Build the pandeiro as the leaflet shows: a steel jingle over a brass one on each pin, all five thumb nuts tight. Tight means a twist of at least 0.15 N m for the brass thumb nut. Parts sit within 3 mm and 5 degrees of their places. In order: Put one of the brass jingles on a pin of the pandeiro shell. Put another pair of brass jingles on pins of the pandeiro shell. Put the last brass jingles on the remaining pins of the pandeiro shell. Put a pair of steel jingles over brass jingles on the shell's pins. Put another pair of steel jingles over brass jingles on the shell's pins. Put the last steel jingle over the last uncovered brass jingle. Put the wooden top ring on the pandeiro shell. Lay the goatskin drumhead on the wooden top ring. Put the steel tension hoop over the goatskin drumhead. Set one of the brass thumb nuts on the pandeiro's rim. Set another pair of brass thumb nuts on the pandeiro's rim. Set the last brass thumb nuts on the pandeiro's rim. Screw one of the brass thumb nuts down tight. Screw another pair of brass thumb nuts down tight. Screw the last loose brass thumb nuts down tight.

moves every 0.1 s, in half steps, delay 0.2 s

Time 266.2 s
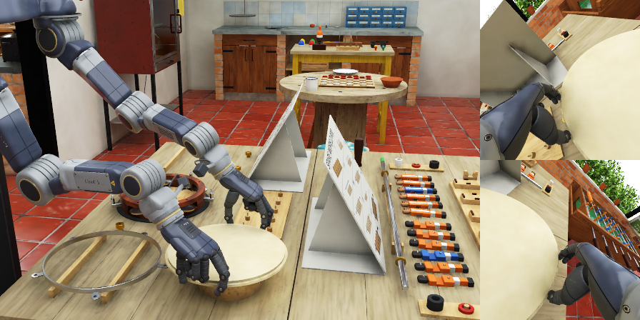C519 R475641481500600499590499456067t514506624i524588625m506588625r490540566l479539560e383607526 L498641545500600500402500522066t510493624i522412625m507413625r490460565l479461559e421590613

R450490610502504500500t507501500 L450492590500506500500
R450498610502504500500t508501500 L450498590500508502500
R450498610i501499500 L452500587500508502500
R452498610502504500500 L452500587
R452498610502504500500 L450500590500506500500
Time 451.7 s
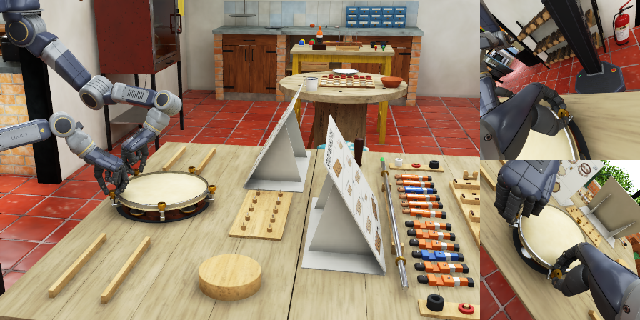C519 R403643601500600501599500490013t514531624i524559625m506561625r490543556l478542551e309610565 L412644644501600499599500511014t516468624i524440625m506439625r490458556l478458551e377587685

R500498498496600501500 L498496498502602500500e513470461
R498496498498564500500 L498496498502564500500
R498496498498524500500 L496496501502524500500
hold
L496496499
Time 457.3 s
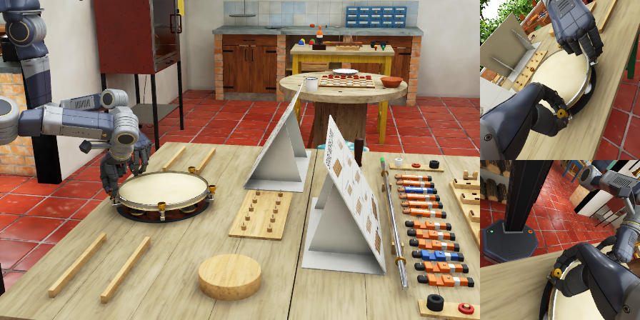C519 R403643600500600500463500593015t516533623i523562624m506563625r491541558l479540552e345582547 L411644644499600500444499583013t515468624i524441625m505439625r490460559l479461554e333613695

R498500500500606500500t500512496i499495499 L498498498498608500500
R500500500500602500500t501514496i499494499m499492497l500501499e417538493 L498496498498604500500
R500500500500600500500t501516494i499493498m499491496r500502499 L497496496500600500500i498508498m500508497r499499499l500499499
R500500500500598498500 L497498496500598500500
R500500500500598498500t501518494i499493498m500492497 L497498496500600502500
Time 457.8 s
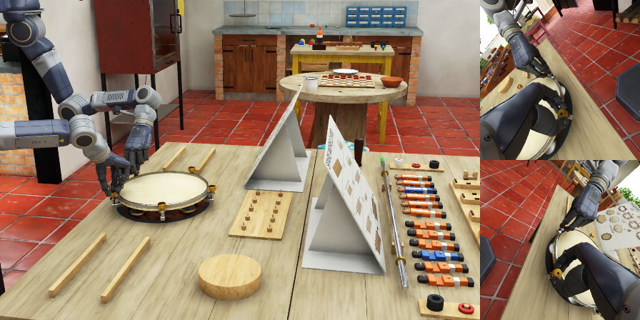C519 R403644600499600500556501583014t516532623i523561625m506562625r490541557l478542551e320594542 L411644644500600500537500593013t516468624i524441625m505439625r491459557l479460552e358603696

R500498500500600500500 L495498497500602502500
R500498500498602500500 L495498497500602500500
R500498500498604500500 L495498497500604500500
R500500500498606500500e529522568 L496498499502606500500
R498500498498608500500 L496498499502608500500t498480493i498510496m501506497r500499499l500499500
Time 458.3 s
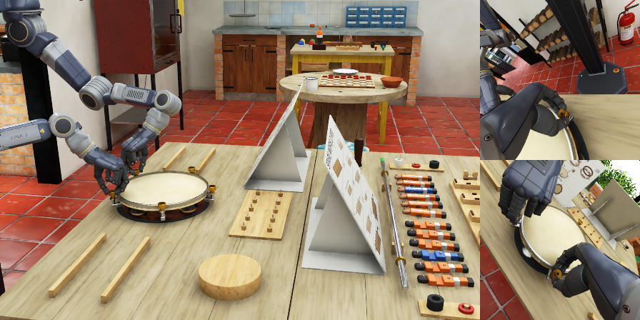C519 R403643600500600501600500504014t515531624i524560625m506561624r490543556l478542551e309609564 L411644644500600499597500525013t517468624i524440625m505440625r490458556l478459551e377587686

R498500498498606500500 L496498499502606500500
R498498498496572501500 L496496499502574500500e508482478
R498498500496530501500
hold
L496498499500502500500t500482494i498508497
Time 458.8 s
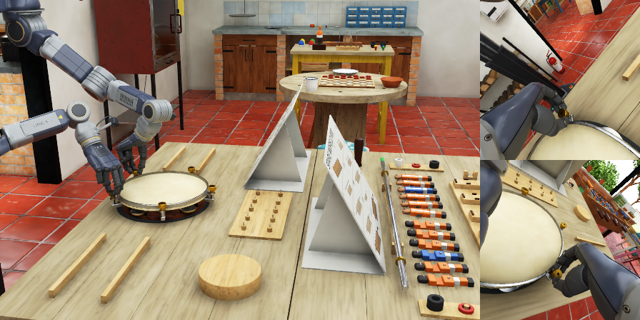C519 R403643600501600501571500430014t514532624i524560625m506561625r490543556l478542551e322608571 L411644644500600500584500446013t516468624i524441625m506439625r490457556l478458551e380581678

Lt500480493i498509497m499508497
hold
Rt504516495i499495498m500494497 Lt500483494i498508497m500507497
R500498498t502507498i499498499m500497499 L494496499t500493498i499503499m501503499
Rt500499500i500501500m500501500 L494496501502498498500t500501500i500499500m501500500
R500498498498492502500t500498500i500502500m500502500 L496496501502492498500t500502500i500498500m500498500
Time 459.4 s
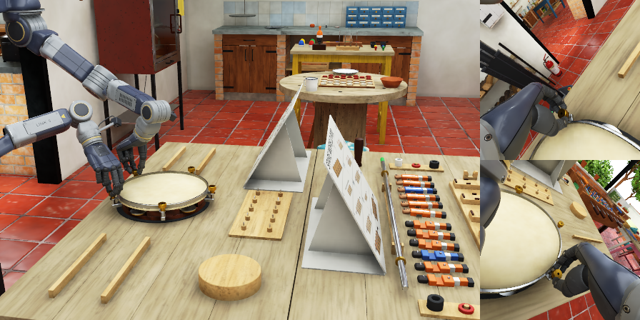C519 R403643600501600500571500429014t514532624i524560625m506562625r490543556l478542551e323608571 L411644644499600499584500445013t516468624i524440625m506439625r490457556l478458551e380581678

R498498500498482502500t500498500i500503500m500503500e494498489 L496496501500482500500t500502500i500497500m500497500
R496500501500450502500t500498500i500504500m500503500 L496498501500450500500t500503500i500496500m500496500
R496502501500414502500e434510476 L498498500500416500500t500503500i500496500m500496500
R496500501500396500500 L496498503500398500500
R496500501500392500500t500500499m500501500e462488448 L496498503500394500500i500498500r500501502l500500502
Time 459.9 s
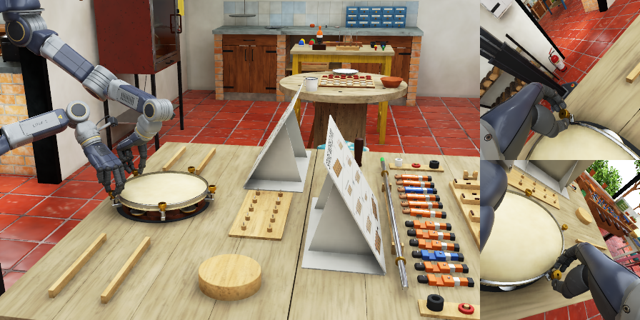C519 R403643600500600500587500451022t514528624i524564625m506565625r490543556l478542551e315609568 L411643643500600500595500470022t516472624i524436625m507435626r490457556l478458551e379583681

R498500502500394500500t501500500i500501500m500501500r500498502l500499502 L498500502500394500500t499500500r500502506l501502505e462550560
R498500500500396500500m500501500r500499504l500499503 L500500500500396500500i499499500r500501505l501503505
R496502499500396502500i500502501r500499503 L498500500500400500500r500501503l501502505
R495502497500400502500 L496498503500402500500r500502503l500500503
R498498498502400502500m501501500r500500502l500500502 L496498501500402500500r500502503l500500502
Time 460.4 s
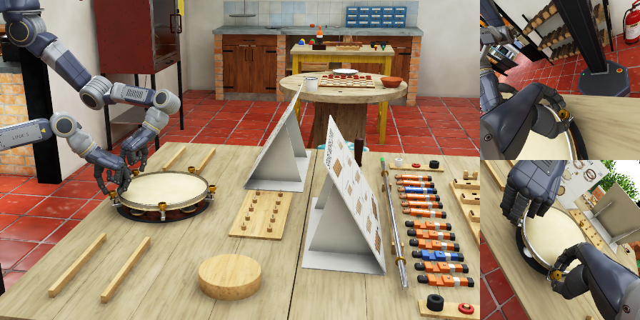C519 R403643600500600499589500545024t514526624i524566625m506566625r490542559l478541553e315600548 L411643643500600500578500563026t515474624i524433625m507433626r490459561l479460556e367597696

R498498500502398502500t500499500l501498503 L498500500500400502500r500501503l500500502
R500498502502396500500l501498503 L498500500500398500500
R501496504504394499500r500500502l501499503 L498500502500394500500r500499501
R498494502502392502500 L496498501500394500500r500499501
R498496502500392502500r500500502 L496498501500394500500r500499501
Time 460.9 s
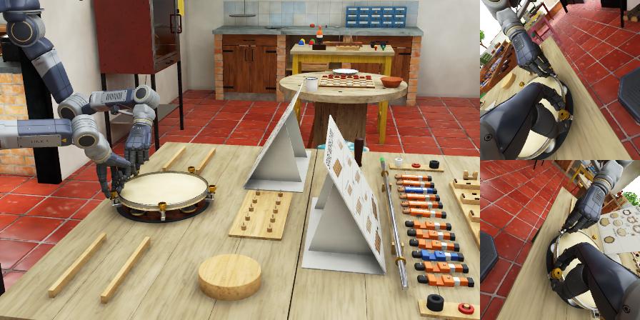C519 R403644600500600499506501600026t514526624i524567626m507567625r490542562l479539557e336586542 L411643643500600500484500599026t515473624i523433625m507433626r490461565l478461559e342611698

R498498502500394500500r500500502l500500502e599448563 L498500500502396500500
R498498502502400500500 L498500498502402500500
R498498502500406500500r500500502 L498500498502406500500
R498498502500408500500r500499501 L498500498502408500500
R498498500500406500500r500499501e550466574 L498500498502408500500e514500485
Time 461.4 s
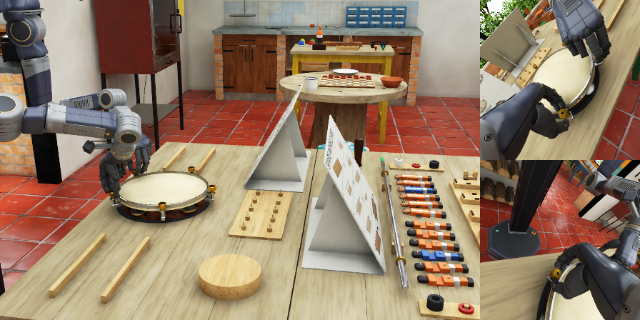C519 R403643600500600501427500568026t514526624i524567626m507567625r490542564l479539560e359574559 L411643644499600500414499552026t515473624i523433625m507433626r490460566l478460559e324614695

R498498500498402500500r500499501 L497500496502402500500
R498498500500400498500 L497500496502398500500
R498498500500430500500 L498498498502428498500
R498500500498472500500 L498498498502472500500
hold
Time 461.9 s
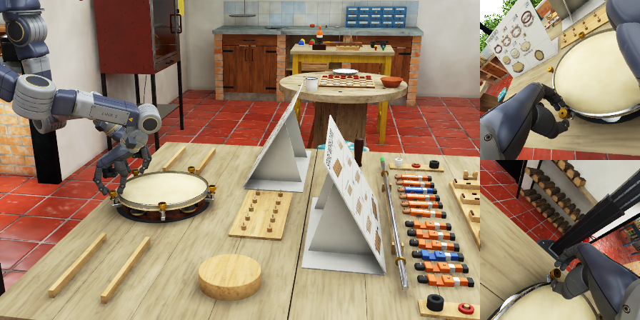C519 R403643600500600501401500487026t514526624i524567626m507567625r490540566l478539560e368568574 L411643644500600499406500466026t515473624i523433625m507433626r490460566l478460559e332613689

R496498501500500500500
hold
Rt501502500i500497500m500498500 Lt500498500i500503500m500503500
R498500498t501510500i500494500m500490500 L498500498t500490500i500510500m500506500
R497502496 L498502498i500505500
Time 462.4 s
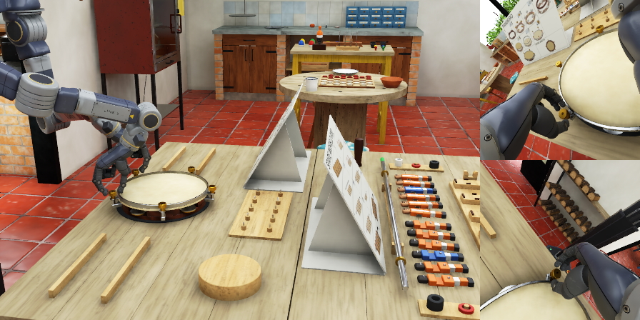C519 R403643600500600500402500481025t514526624i524567626m507567625r490540566l478539560e368568574 L411643644500600500408500461025t515473624i523433625m507433626r490460566l478460559e333613689

Rt500504500i500494500m500495500 L498502498t500496500i500506500m500506500
Ri500498499 Li500504499m500502499
R498502498500508498500t501510497i499496498m499495497r500500499l500500499 L500502500500508500500t501490497i499508498m500505498r500500499l501500499
R498502498500518498500t502518494i499493497m499491496r500500497l501500497 L500502498500518500500t502482494i498511496m499508496r500500497l501500497
R498500498500548500500t502521492i499491497m499489495e495504485 L498500498500548500500t503477492i498511496m499509496
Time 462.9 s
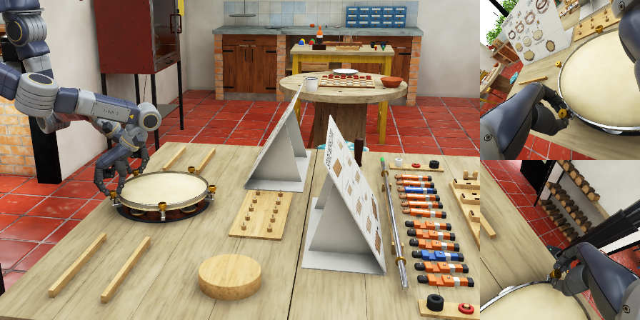C519 R403643600500600500401500483016t515531625i524561625m507562626r490540566l478539560e367568573 L411644643500600500407500463016t515469625i524439626m507439625r490460566l479460559e333613689

R498500498500580500500t503520493r500500497 L498500500500580500500r500500497
R498500498500596500500r500500497l501501497 L498500500500596500500m500509496r500500497l500500498
R496500499500596500500e461526434 L498500500500596498500t502479493i498511497l500500498
R498500498502594500500r500500497 L498500500498594498500r500500497l500499498
R498500500502594500500r500500497l500500498 L500498498498594498500
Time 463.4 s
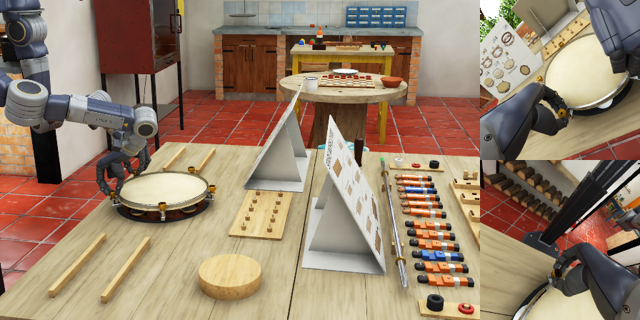C519 R403644600500600499413500550013t514533624i525560625m506561625r490540561l479540555e362572562 L411644644499600501405499531013t515467624i524440626m506439625r490460561l479460555e324614694

R498500500500596500500e428538430 L500500498500596498500i497511496r500499497l500499498e544496508
R498500500500602500500r500501497l500500498 L498500498500600498500
R498500498500606500500t504517495m500491497l500501498 L498498498500606500500
R498500498500606498500t504519494i497492497m500490496e400544455 L500498498498608500500r500499498l500499498
R498502498500606498500t504517495i497492498m500491497r499501499 L500498498498608500500
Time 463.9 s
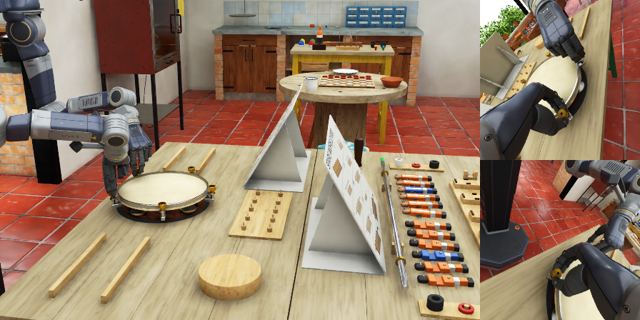C519 R403644600500600499498501600013t515533624i525561625m506561625r490541557l479540552e341584545 L411644644500600501476499597013t515468625i524440626m506440625r490459558l478459553e336612696

R498502500500604500500t503518494i497491497m500490496l500501499 L498498498500604500500
R498502500500600500500i498490497r499501499 L498498498500602500500t500479492m500508497r499498499
R498502500500598500500r500502499 L498500498500600500500
R498502500500596500500t502519493 L498500498500598500500
R498500500500598500500 L498498498500600500500
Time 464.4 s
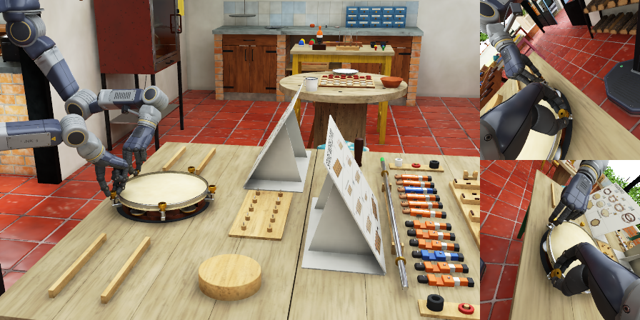C519 R403644600500600500574500567013t516532624i524561625m506561625r490542556l478542551e318595543 L411644644500600500559500581013t516468625i524440626m506440625r490457556l478458551e362601696

R498500500500602500500 L498498498500602500500
R500500500498604500500 L498498498502604500500
R498500500498606500500e522528577 L498498498502606500500
R498502498498608500500 L498498498502608500500
R498502498498608500500 L498498498502608500500
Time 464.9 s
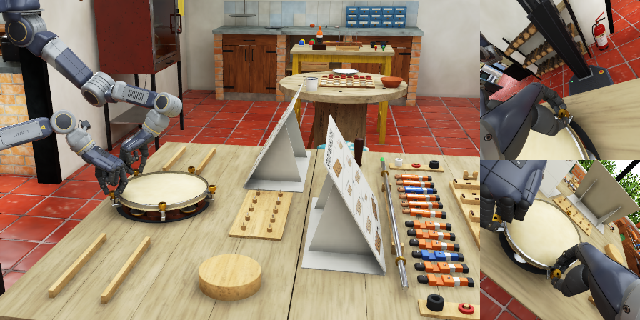C519 R403643600500600501598500479013t514531624i524560625m506560625r490543556l478542551e311609565 L411644644500600499600500499013t516468624i524440626m506440625r490457556l478458551e378585683

R498500498498582500500 L498498498502582500500
R498498500498538500500 L496498499502538500500
L496498499
hold
R498500498498500502500t504520493i498493497m500492496 Lt499480493i498511496m500507496e506492499
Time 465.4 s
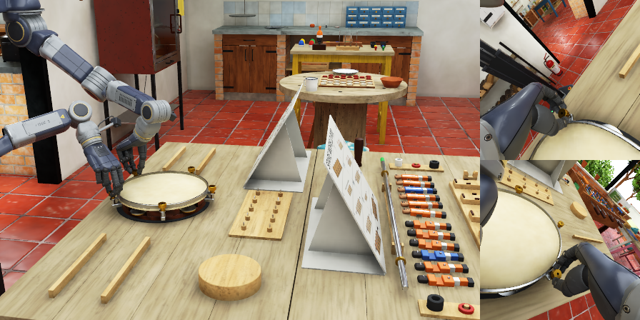C519 R403644600501600501571500429013t514531624i524559625m506560625r490543556l478542551e322609571 L411644643499600499584500446013t516468624i524439626m506440625r490457556l478458551e379582677

R500498498t502510497i499497499m500496498e513494494 Lt499490497i499505498m500504498
Rt500499500i500501500m500501500e513492492 L496496501t500501500i500499500m500499500
R500498498498494502500t500498500i500501500m500502500 L496496499502496498500t500502500i500498500m500498500
R498498498498484502500t500498500i500503500m500503500 L496496499502486498500t500503500i500497500m500497500
R498500498500456502500t500498500i500504500m500504500 L496496501500458500500t500503500i499497500m500496500
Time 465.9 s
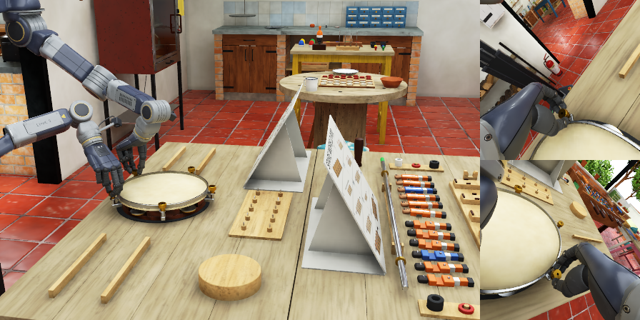C519 R403643600500600500571500430018t513529624i524561625m506562625r490543556l478542551e323608570 L411644643500600500585500447017t516470625i524438626m506438625r490457556l478458551e380581678

R496502501500422500500t500497500i500505500m500505500r500498502l500499502e435512479 L498498502500422500500t500504500i499494500m500495500r500502502l500501502
R496500501500400500500t501497500i500504500r500499504l500499503 L498500502502400500500t499503500i500496500r500501504l501502503
R498498500500392500500t501499500r500498507l501498506e456490451 L496500501500394500500t499501500r500502507l501502506
R498498500500394500500t501501500l500500504 L498498502500396500500i500500499l500501504
R496500501500398500500i500501500r500500504l500500502e517450403 L498498502500398500500r500500504l500500502
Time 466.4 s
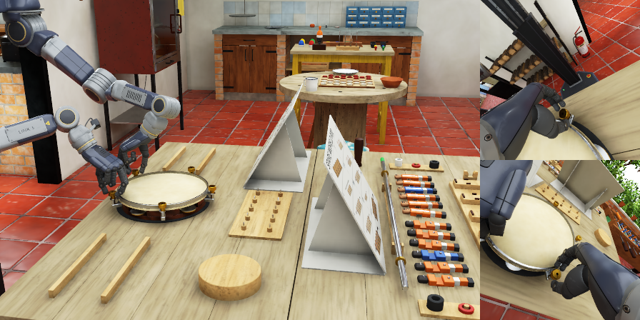C519 R403643600500600500600500494027t514525624i524566625m506567625r490542560l478540554e310609563 L411643643500600500599500515027t515474624i524432626m506433625r490459560l478460554e377587686

R496502501500400500500r500500502l500500502 L498500502500402500500i500501500r500500502l500500502e442556549
R496502499500400502500r500500502 L498500500500402500500r500500502
R498500498502400502500 L498498500500402500500r500500502
R500498498502400502500r500500502l500500501 L496498503500400500500r500500502l501500501
R498498500502398502500r500499501l500500501 L496500503500400500500l501500501
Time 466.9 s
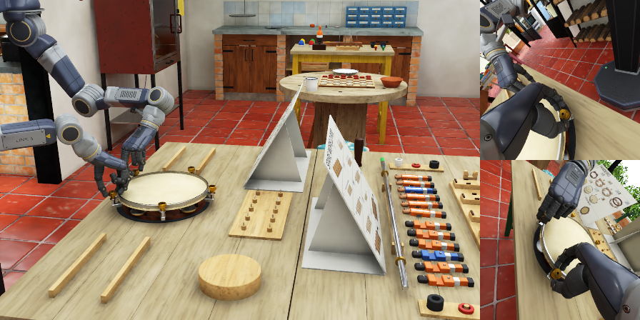C519 R403644600500600499564501577026t515526624i524567625m506567625r490541564l478540558e321592541 L411643643500600500546500589026t515474625i524433626m506433625r490459565l478460558e359602698

R499496504502394502500r500499501 L496500501500396500500r500501501
R499496504502392500500 L498500500500394500500
R498496502502392500500l501499501 L498498500500394500500
R498498502502394500500 L498498498500396500500
R500498502500398500500e590452569 L498500498500400500500
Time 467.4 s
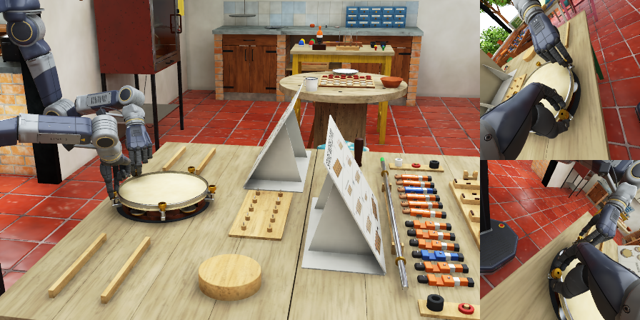C519 R403644600500600500471500596026t515526624i524567625m506567625r490540566l478540559e345581546 L411643643500600500452500588026t515474624i524433626m506433625r490460566l479460559e333613696

R500498502500404500500 L496500499502404500500
R500498500500406500500 L496500499502408500500
R496498501500408500500 L498500498502408500500e508498486
R498498500498404498500 L498500498502404500500
R498500500498398498500e532472563 L497500496502398500500
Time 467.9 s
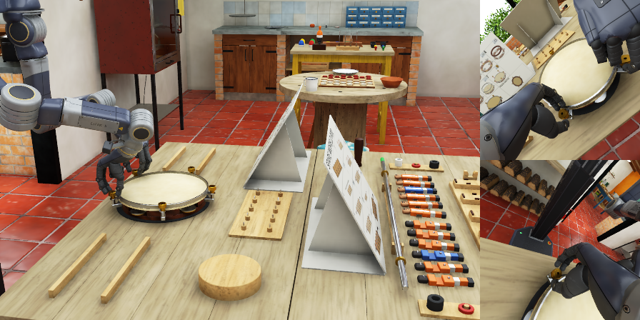C519 R403643600500600501407499536026t515526624i524567625m506567625r490540566l479539560e364571565 L411643644499600499401500516026t515474624i524433626m506433625r490460566l479460559e325614694

R498498500500418500500 L500498498502418500500
R498498500500460500500 L500498498502458500500
hold
hold
hold
